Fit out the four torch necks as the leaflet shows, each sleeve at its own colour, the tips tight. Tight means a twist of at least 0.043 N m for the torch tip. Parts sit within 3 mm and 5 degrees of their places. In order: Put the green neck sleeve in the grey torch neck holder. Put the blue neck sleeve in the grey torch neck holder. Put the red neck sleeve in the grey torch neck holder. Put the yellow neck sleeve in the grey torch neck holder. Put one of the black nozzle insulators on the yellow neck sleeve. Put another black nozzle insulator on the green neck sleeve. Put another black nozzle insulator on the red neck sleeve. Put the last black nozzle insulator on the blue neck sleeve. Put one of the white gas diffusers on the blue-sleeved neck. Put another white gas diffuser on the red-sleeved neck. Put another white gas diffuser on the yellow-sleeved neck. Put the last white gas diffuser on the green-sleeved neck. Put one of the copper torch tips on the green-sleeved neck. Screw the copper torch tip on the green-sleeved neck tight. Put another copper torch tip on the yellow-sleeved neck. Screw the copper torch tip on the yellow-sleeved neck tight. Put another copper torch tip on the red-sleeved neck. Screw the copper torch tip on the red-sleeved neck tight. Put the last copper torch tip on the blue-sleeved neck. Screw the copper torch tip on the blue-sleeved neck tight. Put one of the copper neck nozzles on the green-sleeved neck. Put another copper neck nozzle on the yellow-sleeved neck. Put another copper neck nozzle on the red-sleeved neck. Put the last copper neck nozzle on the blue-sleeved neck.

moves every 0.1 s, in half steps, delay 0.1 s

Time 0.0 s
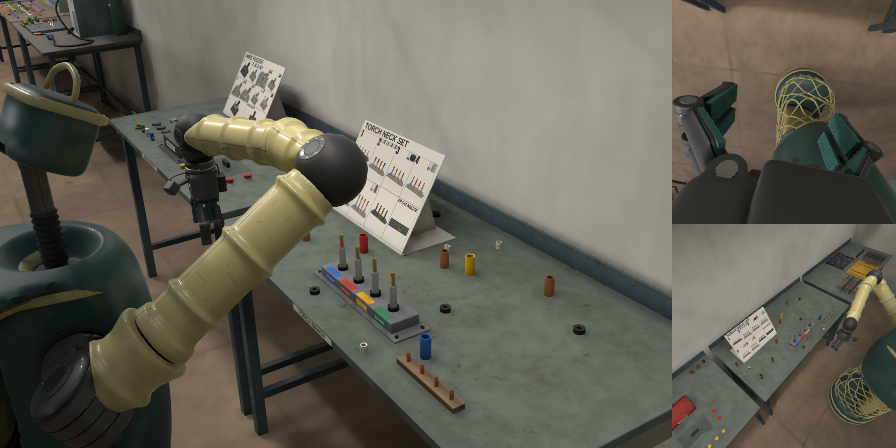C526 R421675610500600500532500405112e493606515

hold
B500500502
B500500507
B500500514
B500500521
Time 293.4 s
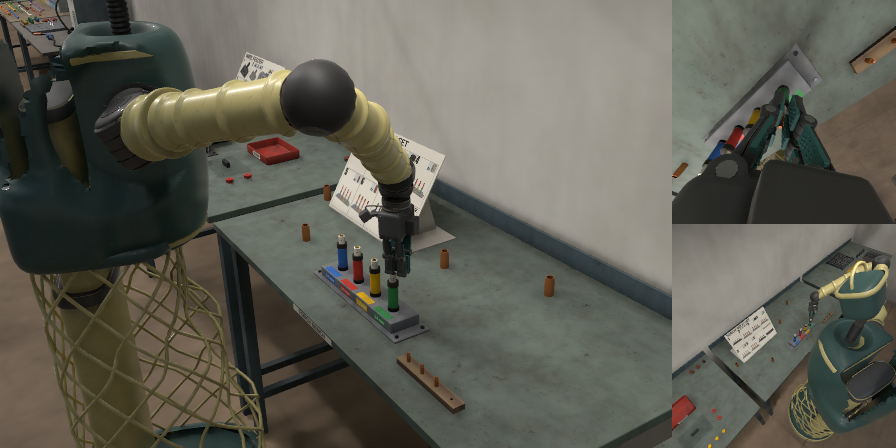C526 R525704612500600500448500414008e490578520

R499498503500512500500
R499498503500512500500
R499498503500512500500
R499498503500512500500
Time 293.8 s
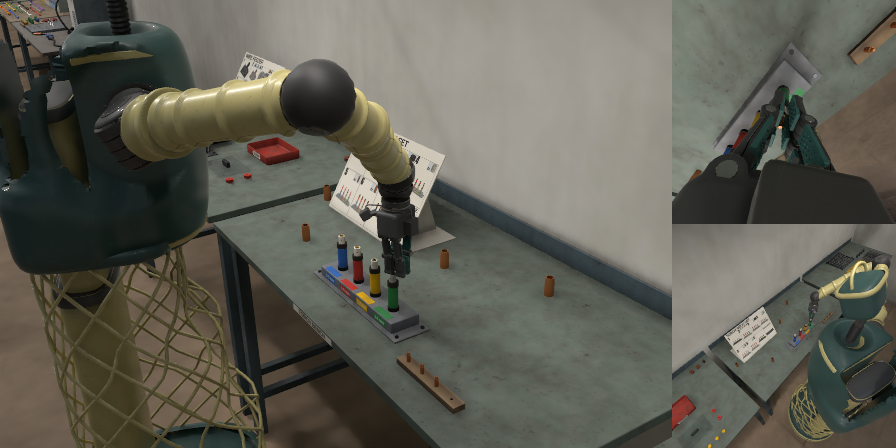C526 R525704612500600499440500420008e490578520

R499498503500512500500
R499498503502512499500
R499498503502510499500
R499498503500510500500
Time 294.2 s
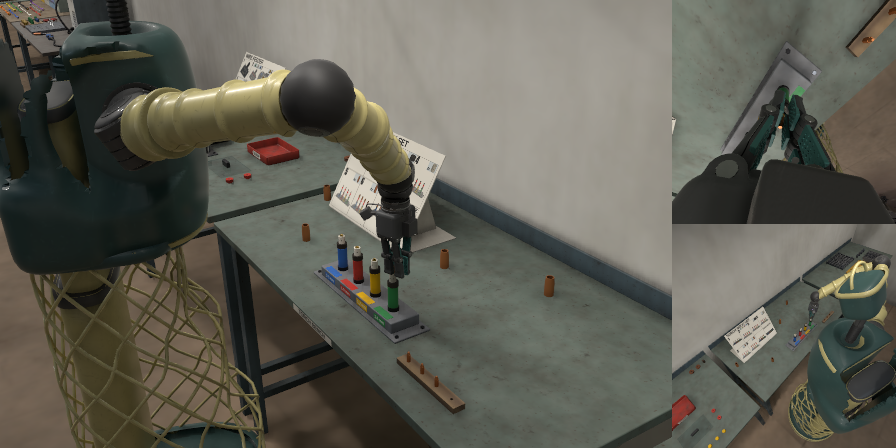C526 R524704612500600500432500426008e489578520

R499498503500512500500
R499498503500514500500
R497498503500522500500
R496498501500530500500e495508493
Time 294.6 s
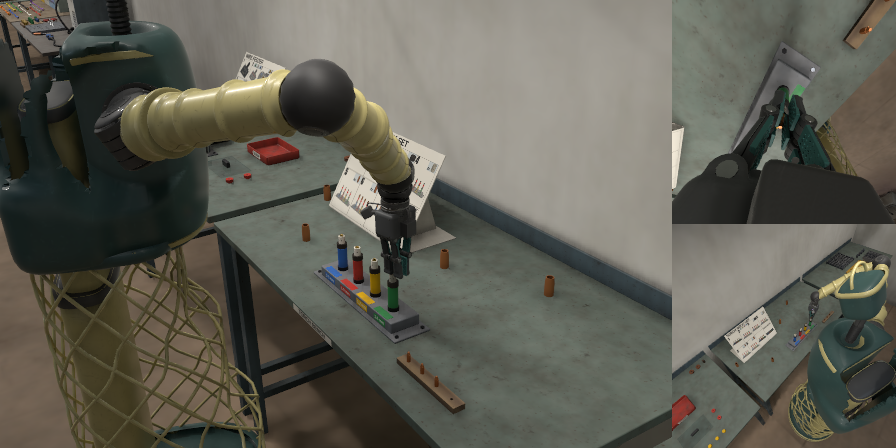C526 R524704611500600499425500434008e489578520

R497498503502524499500
R499498503502516499500
R499498503500512500500
R499498503500512500500
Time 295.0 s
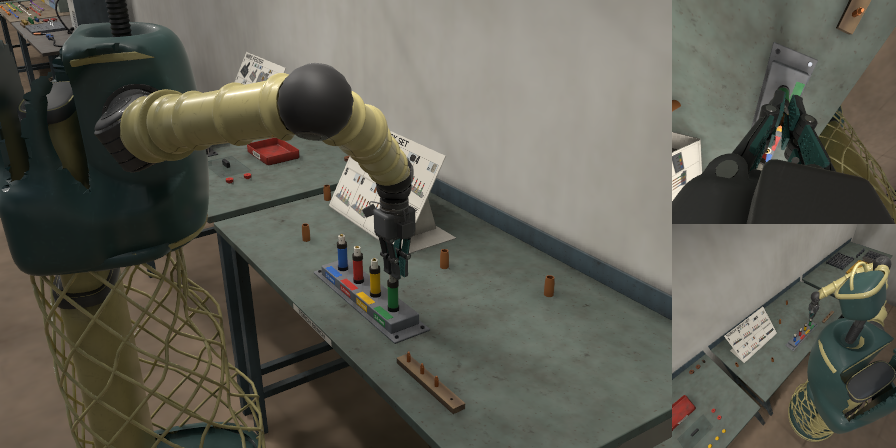C526 R524704611500600500415500448008e489579519

R499498503500512500500
R499498503502512499500
R497498503502522499500
R497498503500528500500
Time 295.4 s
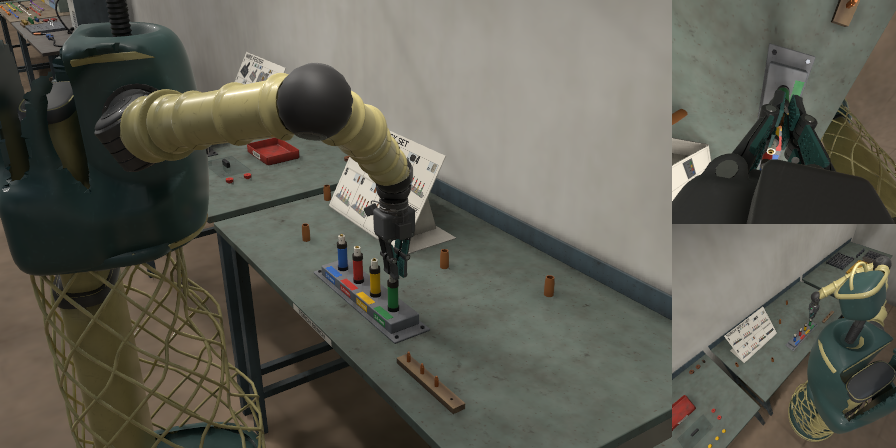C526 R523704611500600500410500457008e488579518

R499498503500518500500
hold
R500498504500502500500
hold
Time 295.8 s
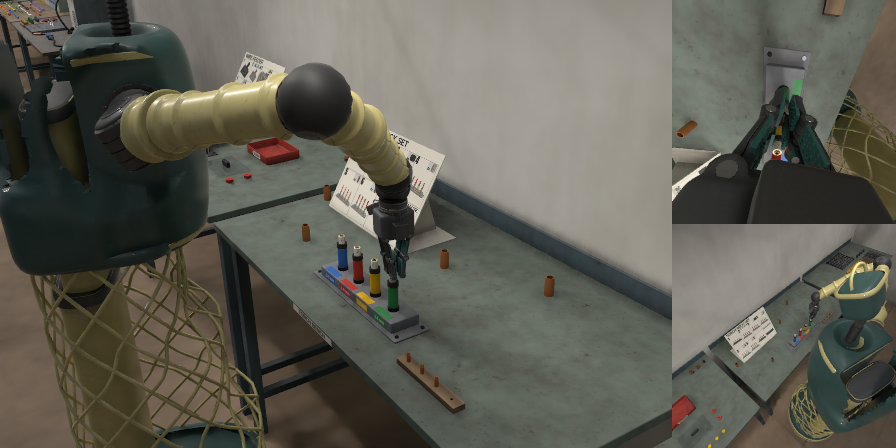C526 R523704611500600499405500468008e488579518

hold
R500498504502508499500
R499500503502518499500
R499500503500520500500
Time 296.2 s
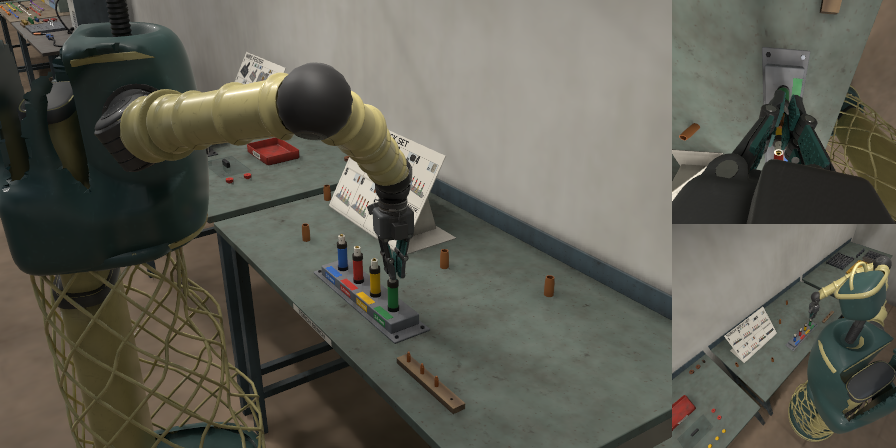C526 R523704611500600500404500473008e488578518

R499500503500520500500
R499500503502522499500
R499500503502522499500
R499498503500522500500
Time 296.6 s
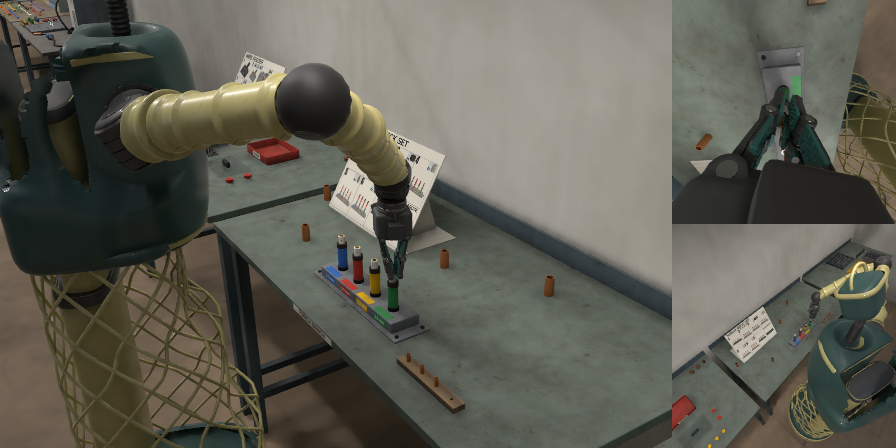C526 R522704611500600500401500489008e488579518

R500498504500522500500
R500500504500520500500
R500500504502520499500
R499500503502522499500
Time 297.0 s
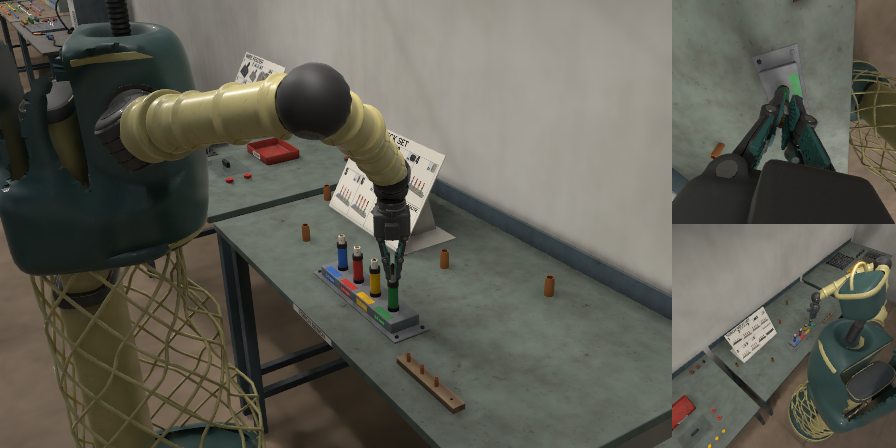C526 R522704611500600500400500506008e488578518

R499498503500522500500
R500498504500522500500
R500498504500522500500
R500498504500522500500
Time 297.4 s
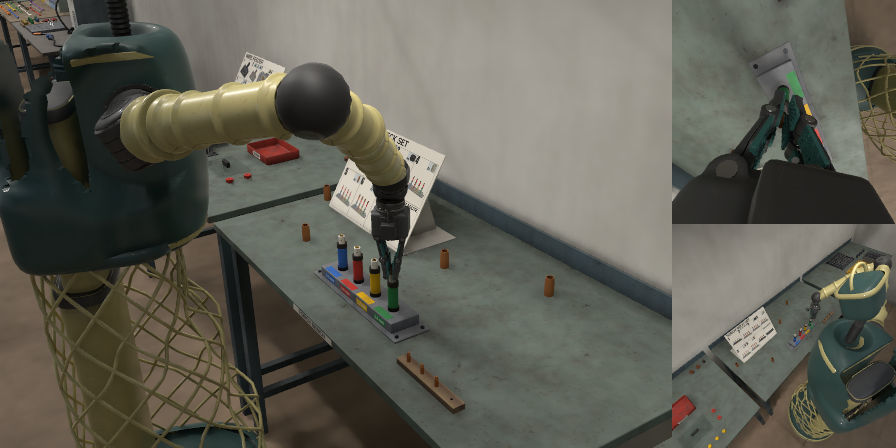C526 R521704611500600500403500523008e488578518

R500498504502520499500e498506494
R500498504502520499500
R500498504502522499500
R500498504499522498500
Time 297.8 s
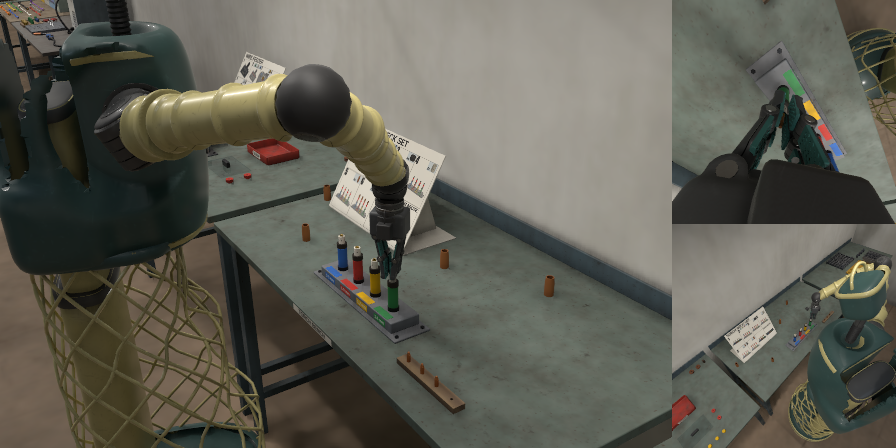C526 R521704611500600500408500538008e488579517

R500498504499522498500
R501498504502522499500
R501498504502520499500
R501498504500520500500
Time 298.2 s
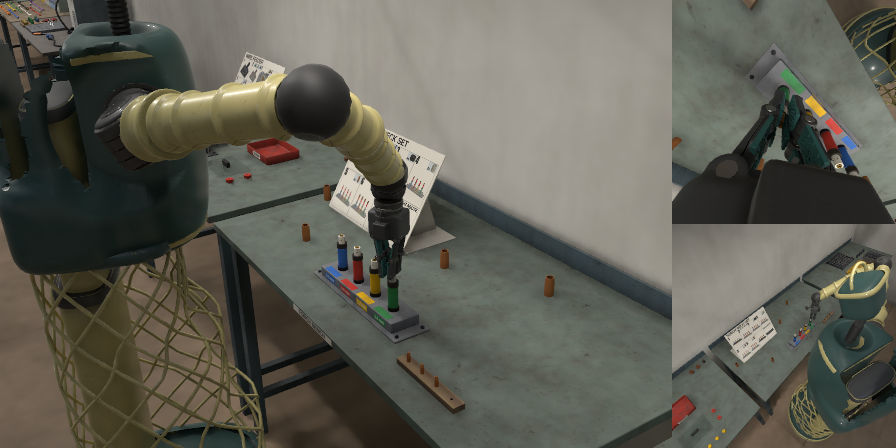C526 R520704611500600500416500554008e488579518

R501500504500522500500
R501500504501522497500
R501500504501522497500
R501498504500522500500
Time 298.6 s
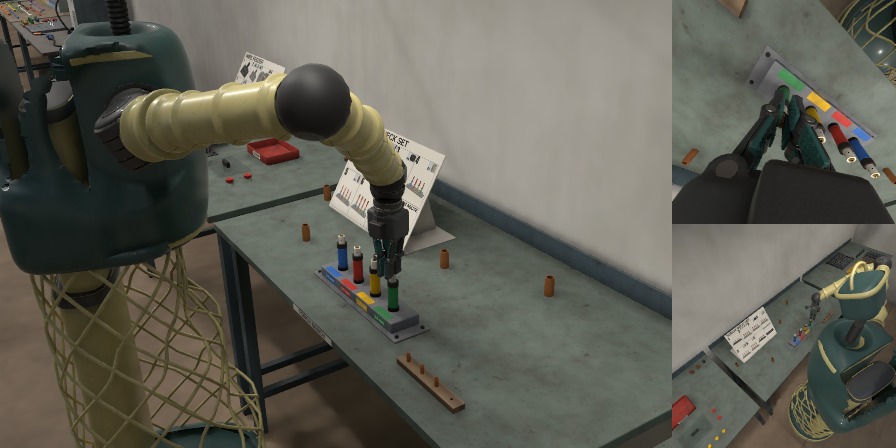C526 R520704612500600500426500567008e488579518

R501498504500520500500e499506496
R501498504500520500500
R501498504501522497500
R501498504501522497500
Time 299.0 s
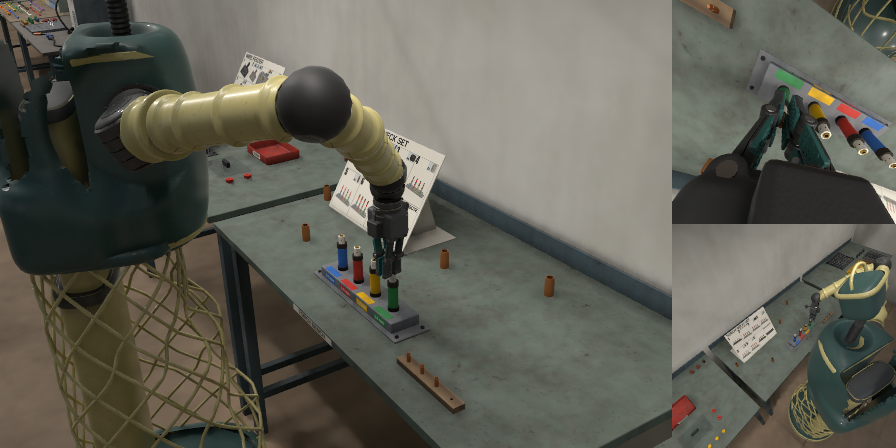C526 R520704612499600500437500578008e488580518

R501498504500522500500
R501498504500522500500
R501498504501522497500
R501498504501520497500
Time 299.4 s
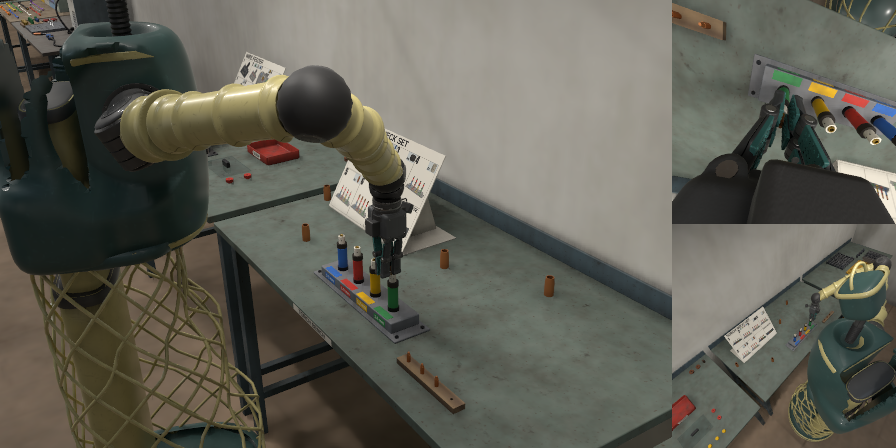C526 R519704613500600500452500588008e488580518

R501498504500520500500
R501498504500522500500
R501498504500522500500
R501498504499522498500
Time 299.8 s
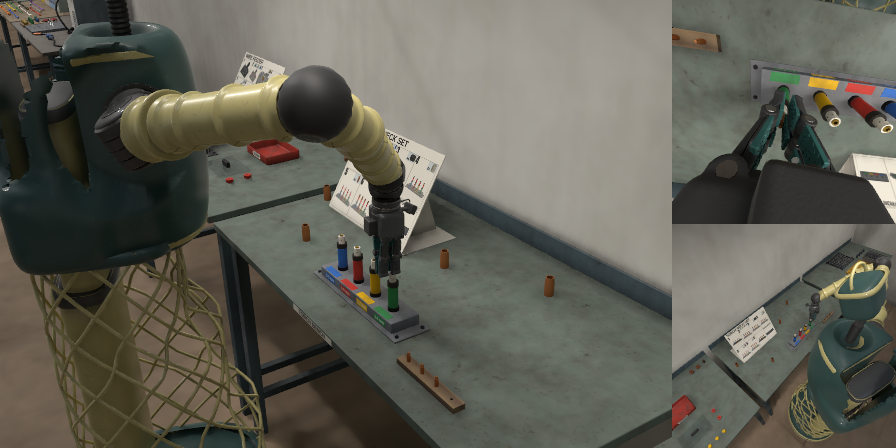C526 R519704613500600500467500594008e488580518

R503500503499520498500
R503498503500512500500
hold
hold
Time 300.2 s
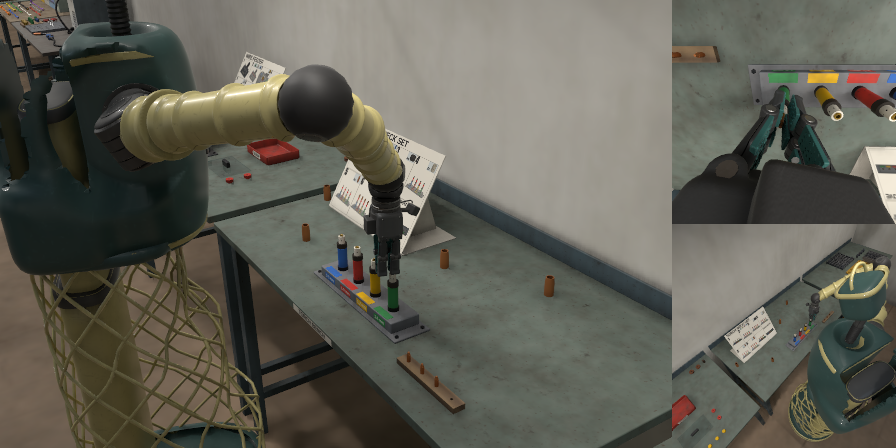C526 R519704613499600500479500598008e489579518

R503500503501508497500
R503498503501516497500
R503498503499520498500
R503498503500522500500
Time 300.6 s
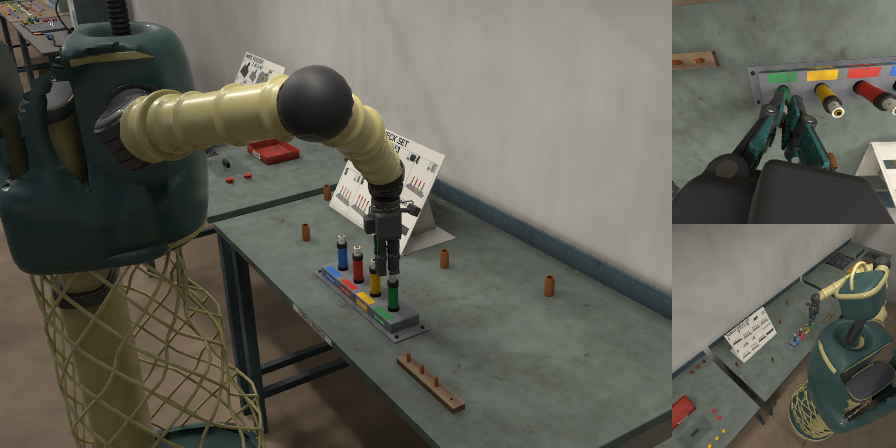C526 R519704614500600500487500599008e489580518

R503498503500520500500
R503500503499520498500e501506497
R503500503499522498500
R503500503499520498500
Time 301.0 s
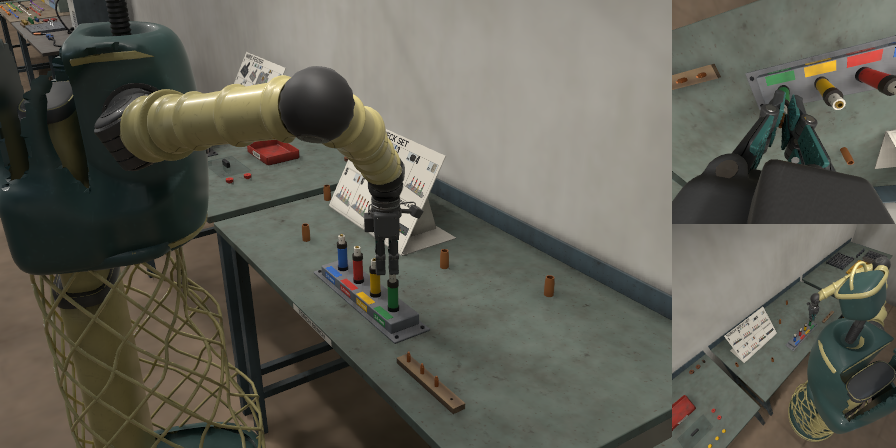C526 R519704614500600500503500600008e489580519

R503498503500520500500
R503498503500520500500
R503498503499520498500
R503498503499522498500
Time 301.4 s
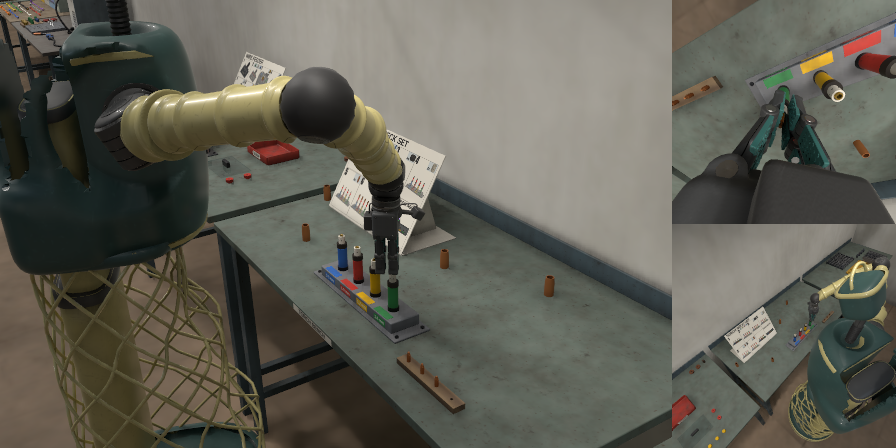C526 R519704615499600500519500598008e490580519

R503498503499522498500
R503498501499520498500
R503498501499520498500
R503498501500520500500
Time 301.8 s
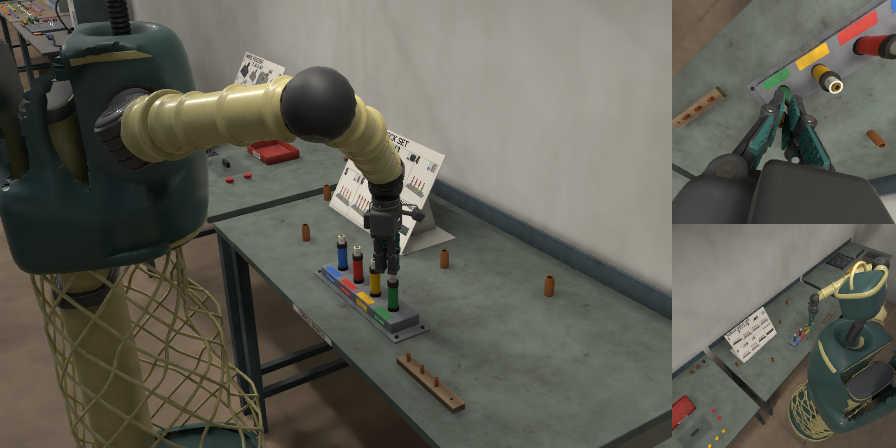C526 R519704615500600500535500594008e490580519

R503498501500516500500
R503498501499510498500
R503498501499506498500
R503498501500506500500
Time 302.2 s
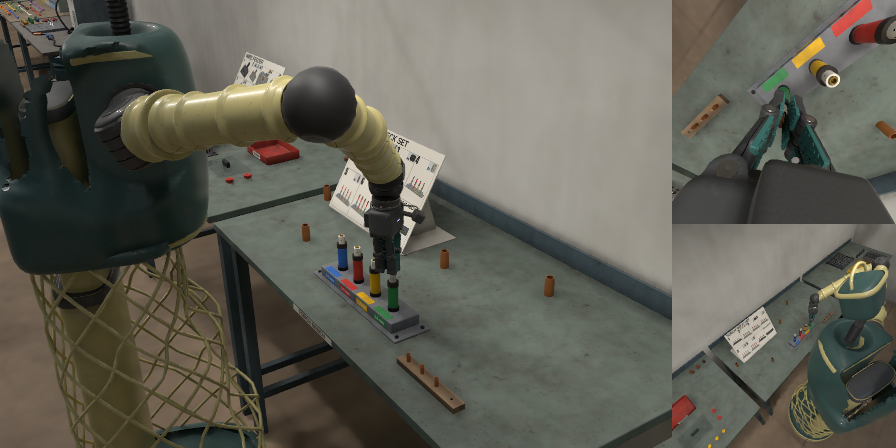C526 R520704615500600500544500590008e490580519

R503498501500508500500
R503498501499508498500
R503498501499506498500
R503498501500506500500
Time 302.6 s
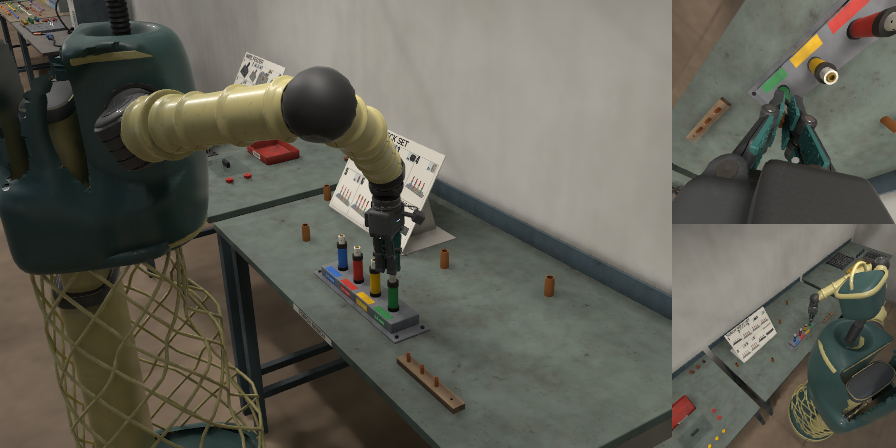C526 R520704616500600500549500587008e490580519

R501498502500506500500
R501498502499506498500
R501498502499508498500
R501498502500508500500
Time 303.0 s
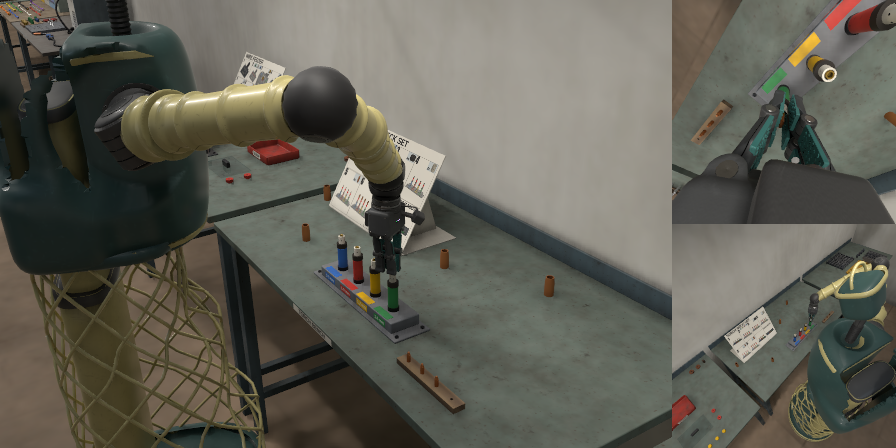C526 R520704616500600500554500584009e490580520

R501498502500512500500
R501498502500518500500
R503498501500522500500
R501498502500522500500
